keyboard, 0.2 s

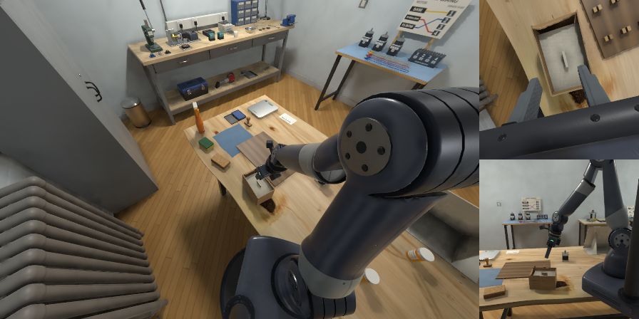R 105 597 376, -16 94 30, 88 0 47, 50. Base. Camera 810, 0 79 61, 100 0 0

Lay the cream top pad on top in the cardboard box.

> r4 s1
